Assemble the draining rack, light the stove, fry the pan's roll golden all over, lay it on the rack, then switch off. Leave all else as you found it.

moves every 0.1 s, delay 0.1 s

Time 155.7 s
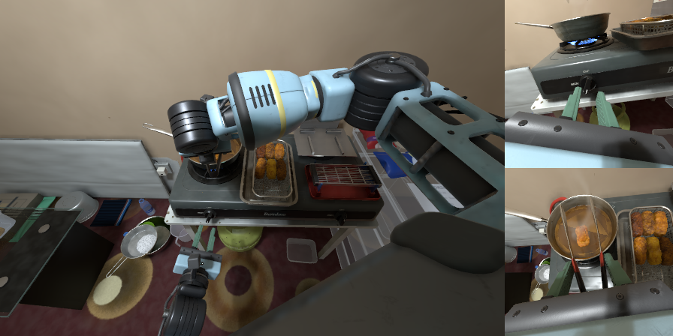C549 R472591345493581558599498515055e552536323 L466637308501521598592538491028e454623178 E476549

hold
hold
hold
hold
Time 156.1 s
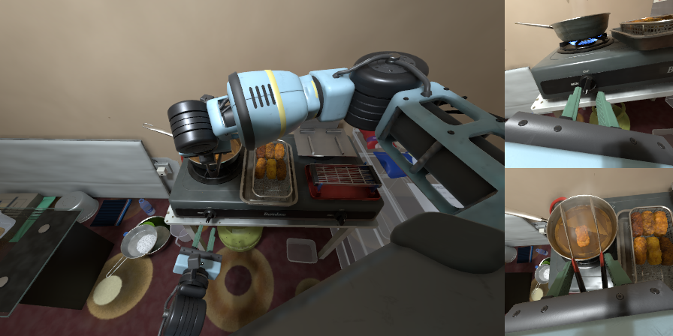C549 R472591345493581558599498515055e552536323 L466637308501521598592538491028e454623178 E476549

hold
hold
hold
hold
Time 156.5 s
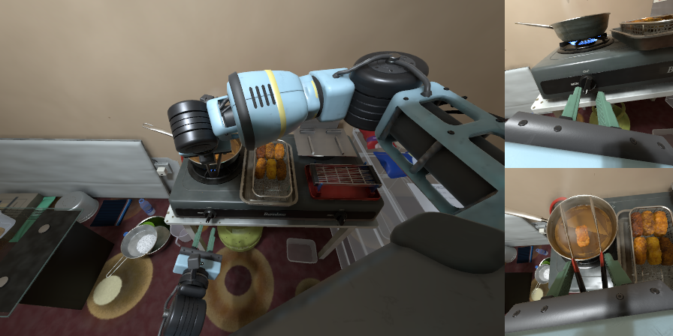C549 R472591345493581558599498515055e552536323 L466637308501521598592538491028e454623178 E476549

hold
hold
hold
hold
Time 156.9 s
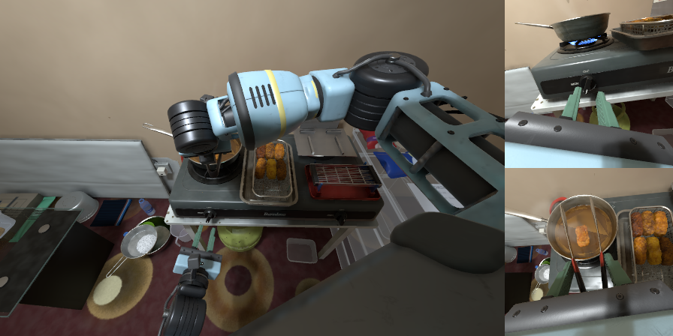C549 R472591345493581558599498515055e552536323 L466637308501521598592538491028e454623178 E476549

hold
hold
hold
hold
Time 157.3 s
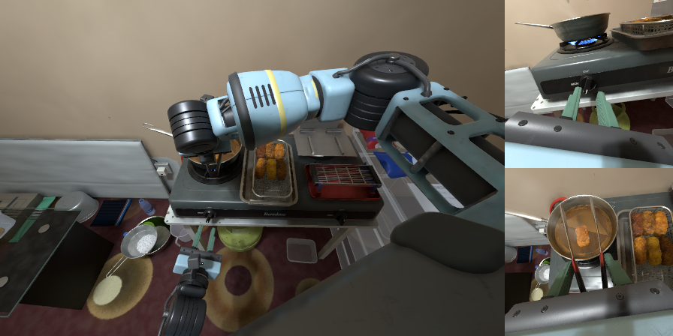C549 R472591345493581558599498515055e552536323 L466637308501521598592538491028e454623178 E476549

hold
hold
hold
hold
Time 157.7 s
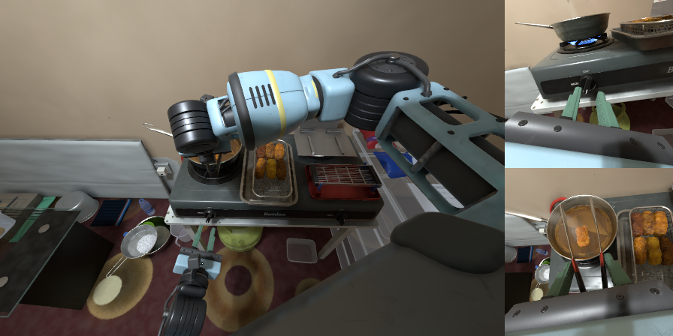C549 R472591345493581558599498515055e552536323 L466637308501521598592538491028e454623178 E476549

hold
hold
hold
hold
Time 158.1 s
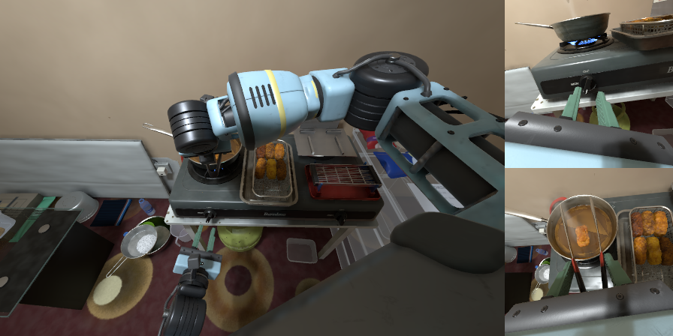C549 R472591345493581558599498515055e552536323 L466637308501521598592538491028e454623178 E476549

hold
hold
hold
hold
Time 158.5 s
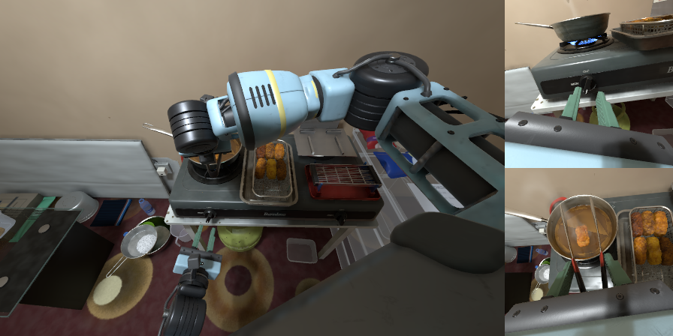C549 R472591345493581558599498515055e552536323 L466637308501521598592538491028e454623178 E476549

hold
hold
hold
hold
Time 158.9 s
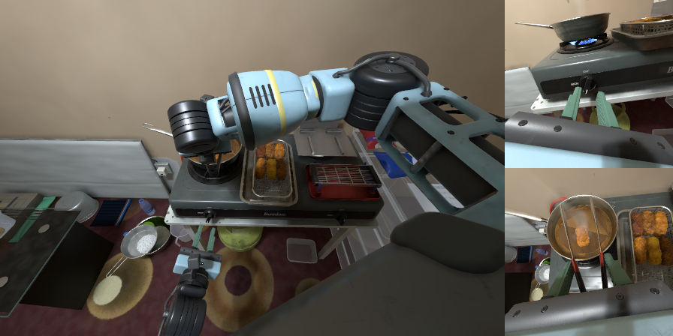C549 R472591345493581558599498515055e552536323 L466637308501521598592538491028e454623178 E476549

hold
hold
hold
hold
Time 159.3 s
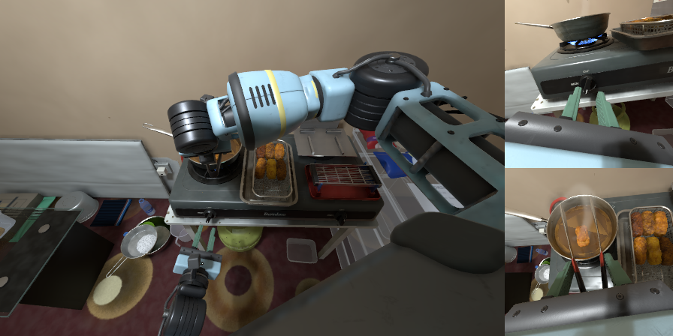C549 R472591345493581558599498515055e552536323 L466637308501521598592538491028e454623178 E476549

hold
hold
hold
hold
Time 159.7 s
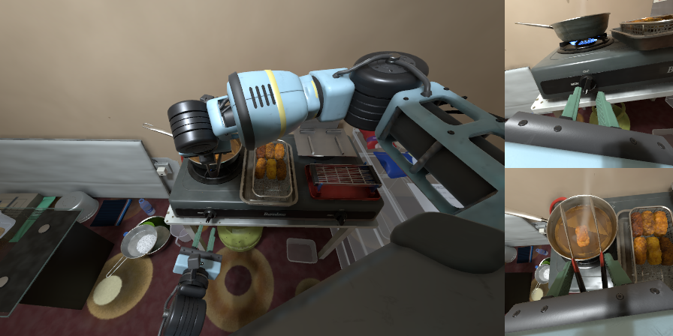C549 R472591345493581558599498515055e552536323 L466637308501521598592538491028e454623178 E476549

hold
hold
hold
hold
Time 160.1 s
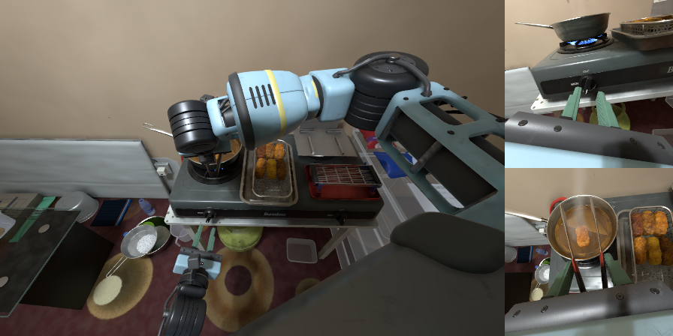C549 R472591345493581558599498515055e552536323 L466637308501521598592538491028e454623178 E476549

hold
hold
hold
hold
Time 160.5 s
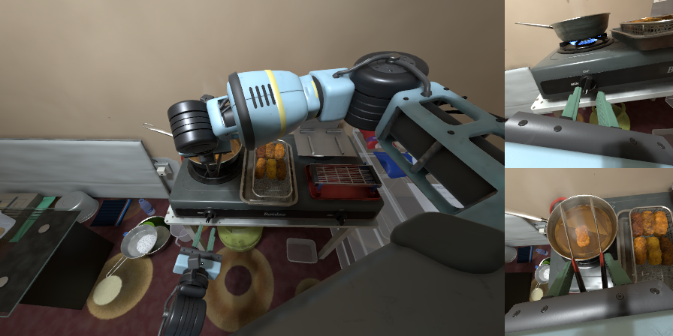C549 R472591345493581558599498515055e552536323 L466637308501521598592538491028e454623178 E476549

hold
hold
hold
hold
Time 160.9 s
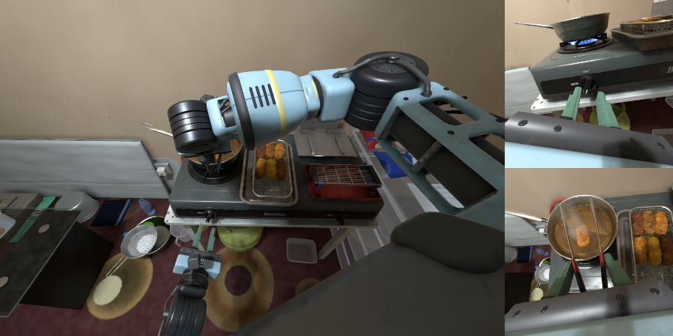C549 R472591345493581558599498515055e552536323 L466637308501521598592538491028e454623178 E476549

hold
hold
R499499499498501500500
R498499499494501499500
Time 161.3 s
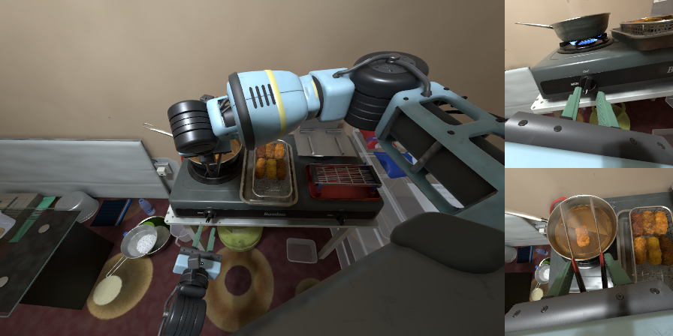C549 R472591345493582557599498514055e551536323 L466637308501521598592538491028e454623178 E476549

R497498498489502499500
R496497497485503499500
R495496496481503498500
R494496495479503498500
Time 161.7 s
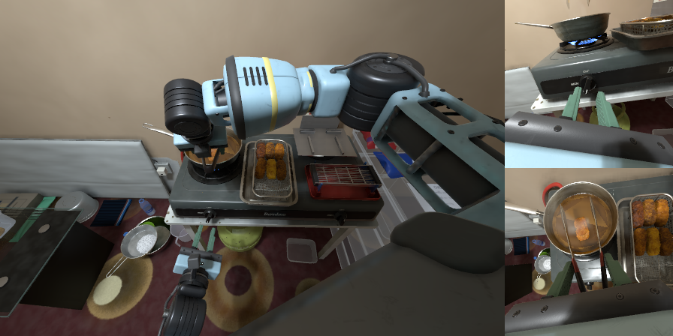C549 R470590344497593538599499511055e549536322 L466637308501521598592538491028e454623178 E476549

R494499496481503498500
R495504498484503498500
R496509500489502499500
R498513502494501500500
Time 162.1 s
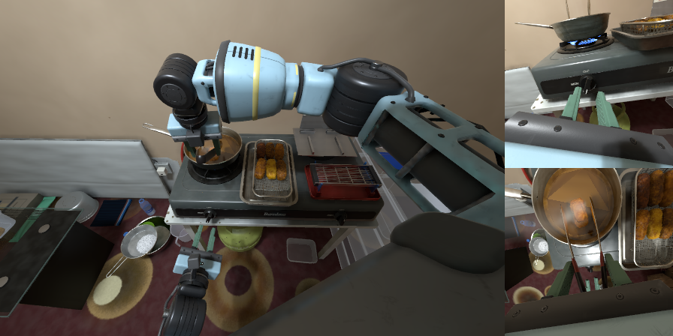C549 R468591343501599514600498507055e543539321 L466637308501521598592538491028e454623178 E476549

R499515503497500500500
R500513503
R500510502
R500506501501500500497
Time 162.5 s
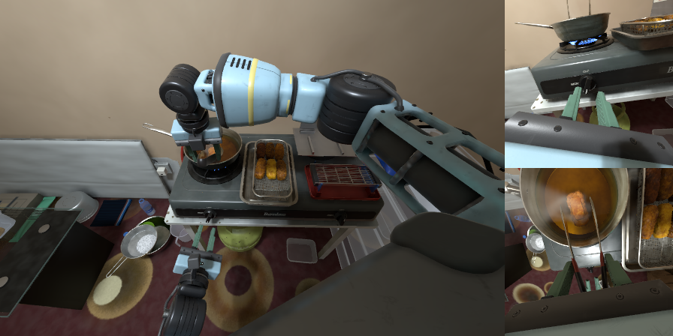C549 R468597344501599511600499507055e543542321 L466637308501521598592538491028e454623178 E476549

hold
R500501500500500500497
hold
R500499500500500500497
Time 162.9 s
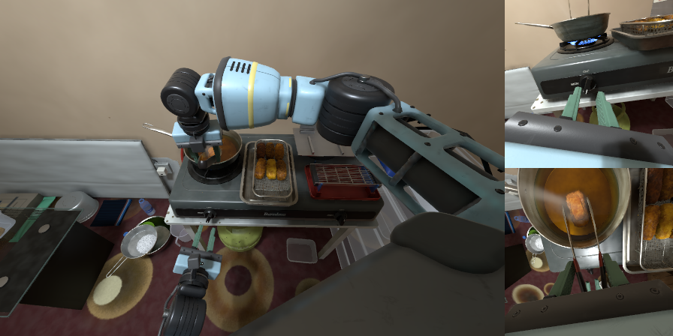C549 R468598344501599511600498507050e542543321 L466637308501521598592538491028e454623178 E476549

R500499500
R500499500500500500497
R500500500
R500500500500500500497
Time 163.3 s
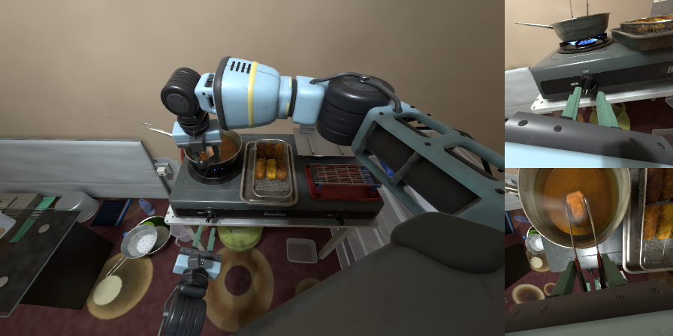C549 R468598344501599511600498507046e542543321 L466637308501521598592538491028e454623178 E476549

hold
hold
hold
R500497500
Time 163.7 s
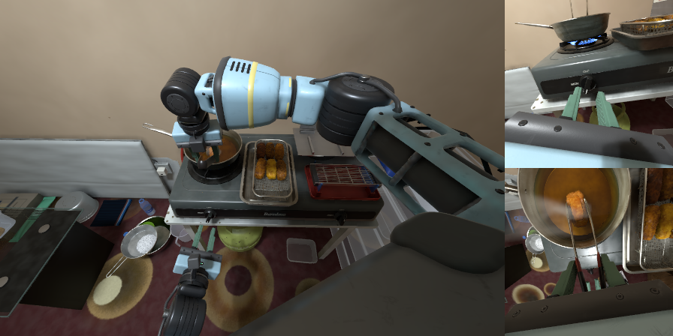C549 R468598344501599511600498507044e542543321 L466637308501521598592538491028e454623178 E476549

R500494500
R500488500
R500483501e501488500
R500478502
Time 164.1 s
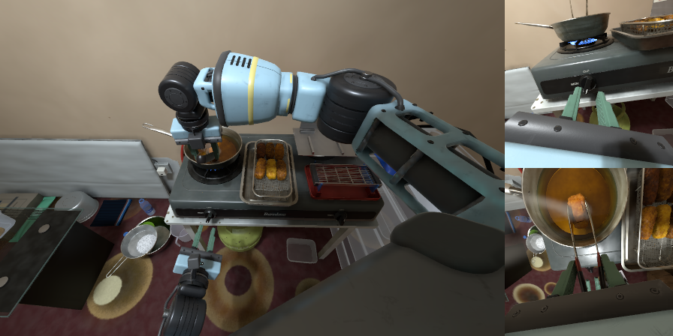C549 R468593344501599511600499508044e542540321 L466637308501521598592538491028e454623178 E476549

R500474503
R499471504
R500471504
R500473503500500500497
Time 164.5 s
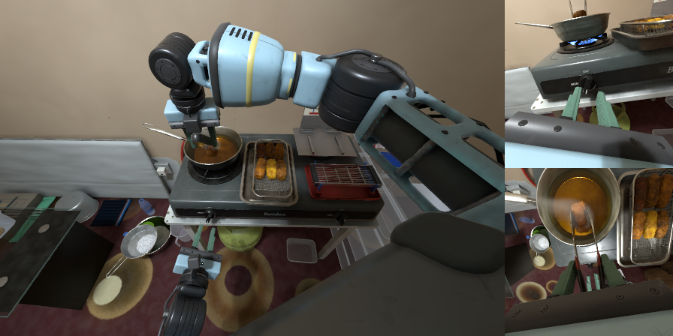C549 R468581346501599511600499508044e542534320 L466636308501521598592538491028e454623178 E476549

R500478502
R500484502
R500490501
R500495501
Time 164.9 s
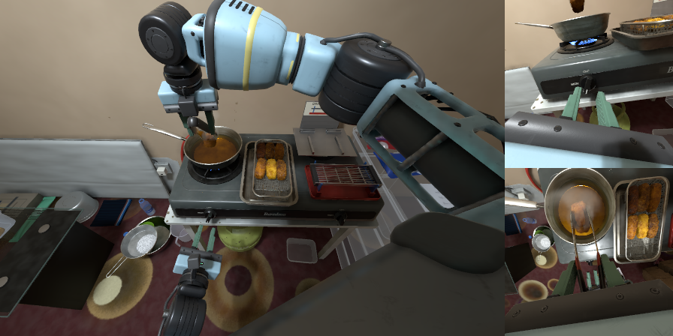C549 R468574346501599511600498508043e541530320 L466636308501521598592538491028e454623178 E476549

hold
hold
hold
R503500497503503500500
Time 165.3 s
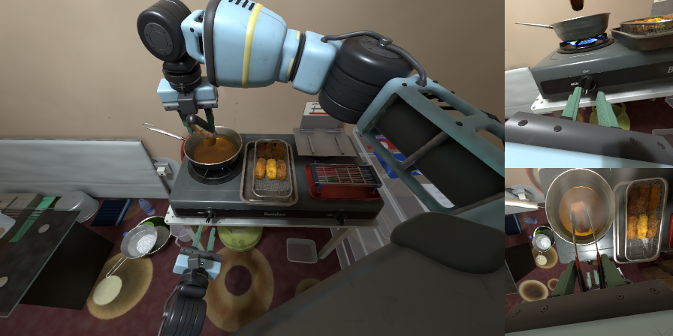C549 R468573346501599511600499508043e541530320 L466636308501521598592538491028e454623178 E476549

R508501494507505500500e514495503
R516503489510509500500
R523503486511513500500
R531503485511518499500
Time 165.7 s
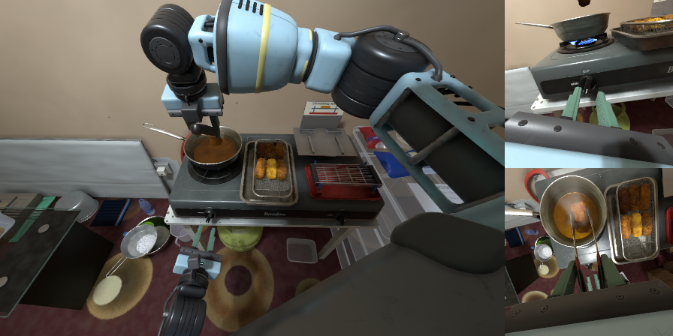C549 R474574342503597524600498494043e549529321 L466636308501521598592538491028e454623178 E476549

R538504485510522499500
R543504488507525499500e528497503
R546504492504527499500e528488500 Le501500500
R548505495502529499500e529482498 Le502500500
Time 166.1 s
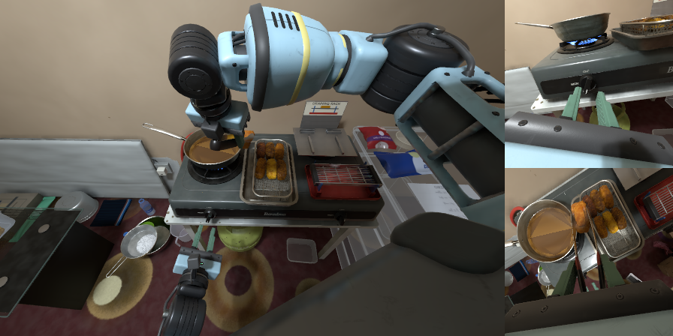C549 R493576337515594531591499458043e561526323 L466636308501521598592538491028e454623178 E476549

R550507497502529499500e529485497
R551509499502528498500e531496498
R551510501502528498500e530497497
R552510504502528498500e532493494 Le499500500
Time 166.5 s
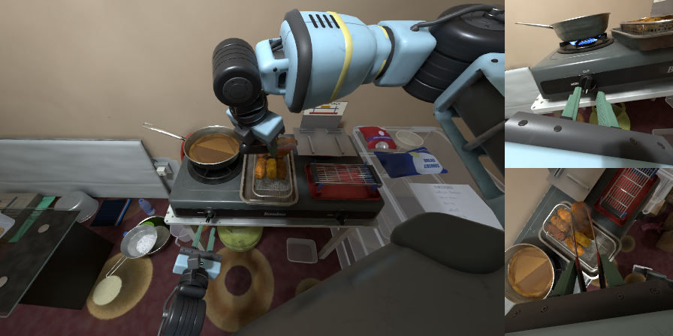C549 R515581336530592524565499424043e575523322 L466637308501521598592538491028e454623178 E476549

R552510505502527497500e532498494
R552513504501525497500e533507494
R550513505501523497500e533509493
R543517503501517497500e529510493
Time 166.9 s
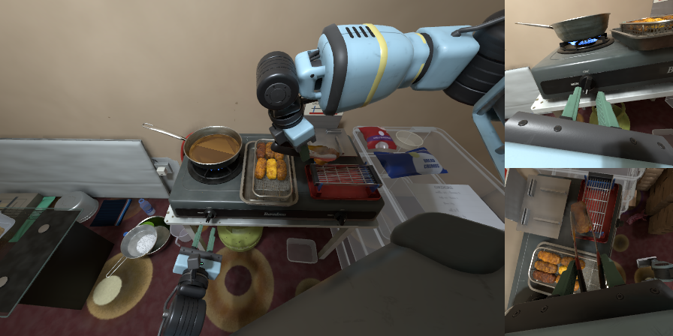C549 R537586338540591512531499405043e590524319 L466636308501521598592538491028e454623178 E476549

R534518502501512498500
R523518500501507499500
R514517500500503499500
R506513499
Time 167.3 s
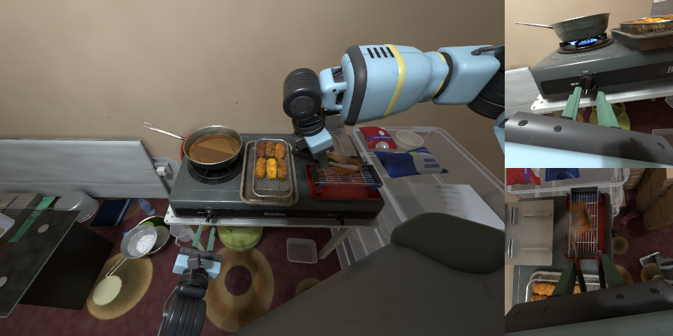C549 R549593339543590508519500402043e598528317 L466636308501521598592538491028e453623178 E476549

R502509500
R500505500
R499503500
hold
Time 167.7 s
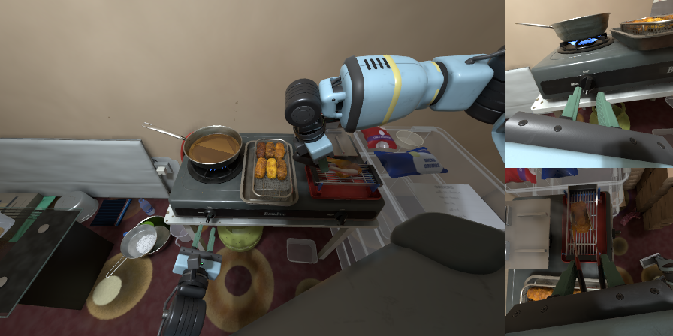C549 R549596339543590508519499402043e598529317 L466636308501521598592538491028e454623178 E476549

hold
R500500500
hold
L500500501
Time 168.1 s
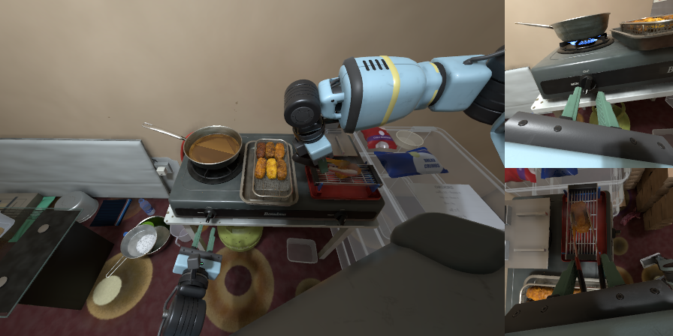C549 R549597339543590508519499402043e598529317 L466636308501521598592538491028e454623178 E476549

L500501504
L500501507
L500502512
R500499500500500500506 L501504516
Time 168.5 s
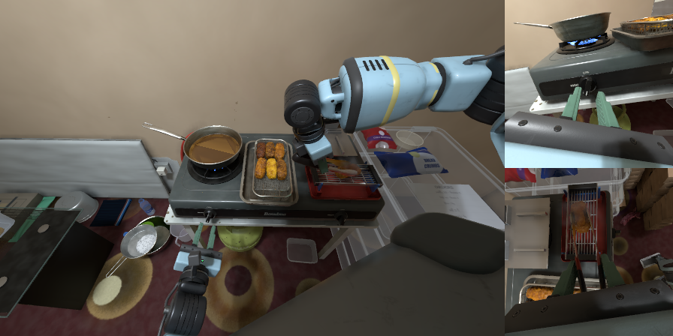C549 R549597339543590508519499402043e598529317 L466636311501521598592538491028e454623181 E476549

R500497500 L501504518500500501500
R498494500 L500503516
R495488499 L500502512
R491482498 L500502507500500500479
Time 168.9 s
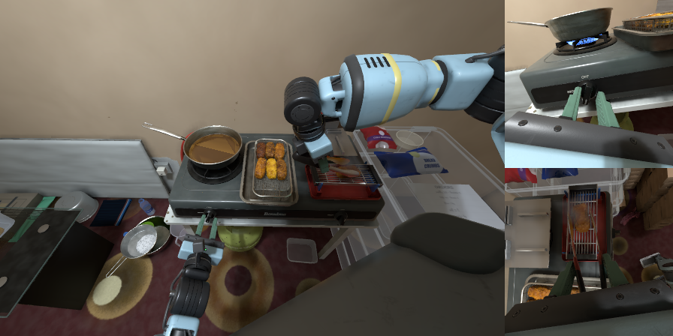C549 R548594339543590508519499402050e597528317 L466638318501521598592539491028e455624188 E476549

R488479497
R487479497e489488502
R489484497e489490502
R492489498e493492501
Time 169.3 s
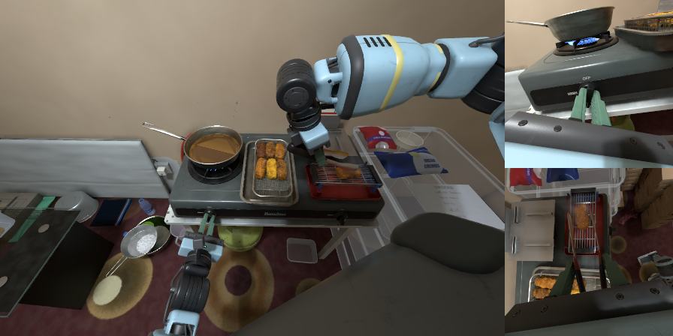C549 R543586337543590508519499402050e593524318 L466638319501521598592539491011e454624189 E476549

R496495499e495497501
hold
hold
hold
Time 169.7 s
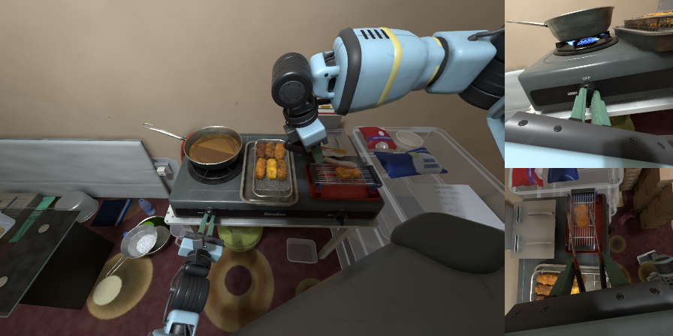C549 R542585337543590508519499402050e592524318 L465638319501521598592539491011e454624189 E476549

hold
R499502501501497499500 L502501500500501504500
R496504501502493498503 L502501500500502509500
R493506502504487497500 L502501500500504517500
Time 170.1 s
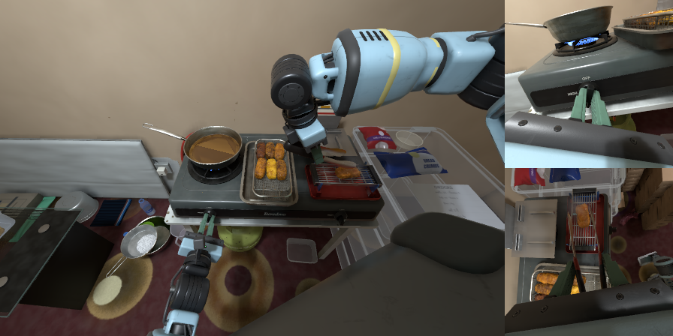C549 R541585337544589511524500403053e591524318 L465638319501521598589544490011e453624189 E476549

R491509503505482495500 L502501500500505524500
R488511503506478494500 L502501500500506530500
R485513503508475494500 L502500501500508534500
R484513503508474493500e485498504 L502500501500508536500
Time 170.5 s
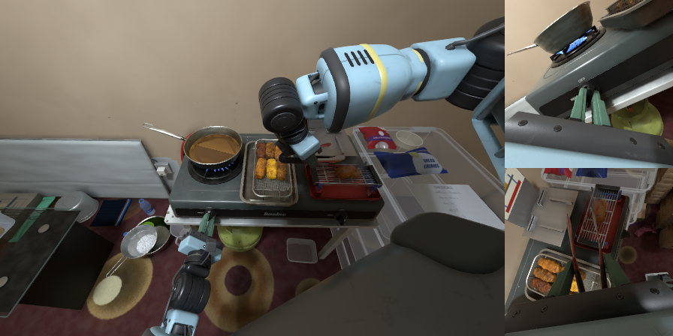C549 R536590339544583534553506416053e586525320 L466638319501521598562576483011e447624190 E476549

R484513503508473493500 L502500501501508537500
R483513504508473493500 L502500501501508537500
R483514503507473493503 L502499501501508536500
R481516502507474494500 L503499501500508536500
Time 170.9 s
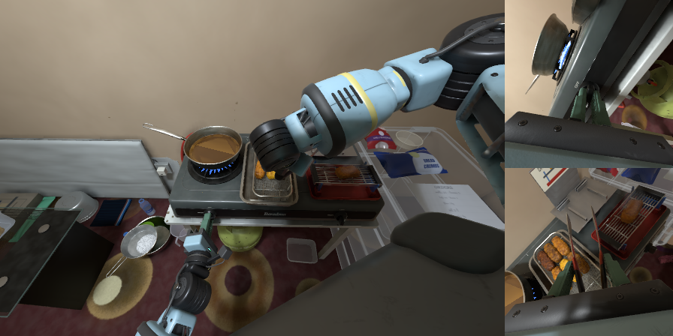C549 R528596340533573560584507445055e579526322 L466639319500521598512597479011e437623193 E476549

R480518502508474494500 L503499501500509536500
R480521501507476494497e481507503 L503499502500509536500
R480524500506478494500e479509503 L503498502500509536500
R484525500505483496500 L503498502500509537500
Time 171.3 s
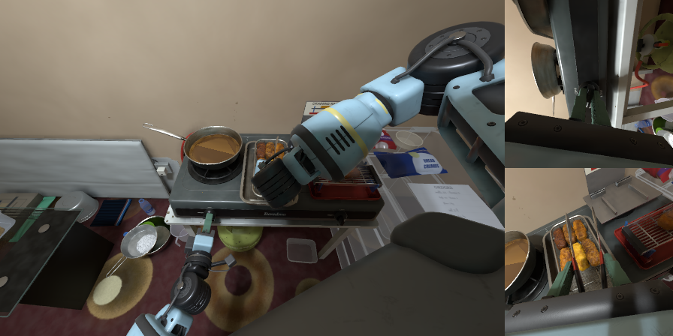C549 R519606341514563576598502480054e571529323 L466639319500521598458589481011e428620198 E476549

R489525500503488498500e491520502 L503498502500509537500
R494520500502494499500e498521502 L503498502500509536500
R498515500501498499512e500519501 L503498502500509536500
R500509500 L504497502499509537500
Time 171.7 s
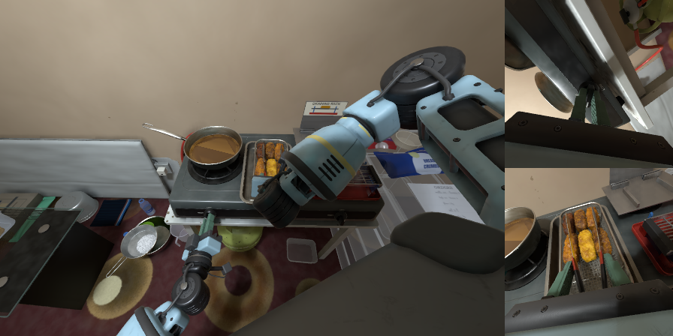C549 R516615341507560580600500491055e569538324 L465639318500520598417554489011e420616204 E476549

R501505500500500501522 L504497502499509536500
L504497502499508532500e485490518
R501502500500500500510 L504497502500506527500e489492516
L504497502500504520500
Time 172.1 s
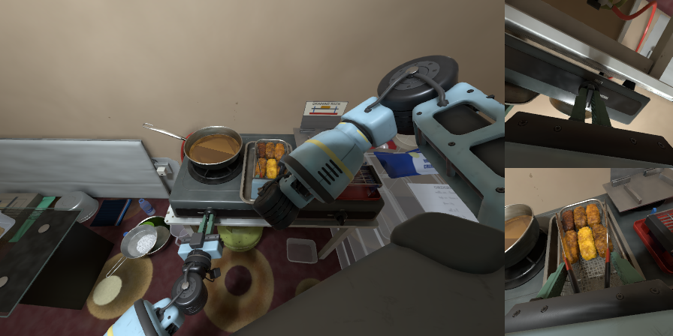C549 R516616341507560579600500491088e570539324 L465639318501521598401510499011e414612210 E476549

L504497502500503514500
R501501501500500500500
hold
hold
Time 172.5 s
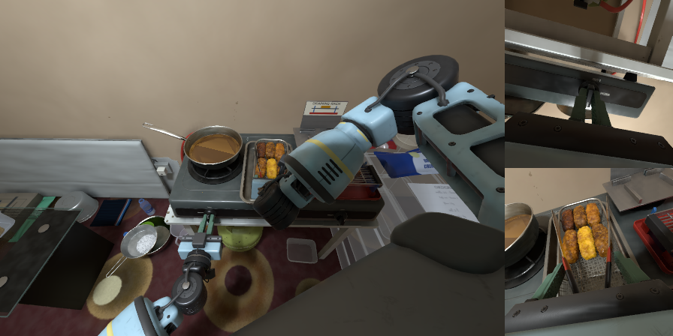C549 R516616341507561579600500491088e570539324 L465639318501521598400499501011e413611211 E476549

R501497500
R501493498501500500503 L504497502500500502510
R501487496 L504497502500500502506
R500481494 L503498501500500502513
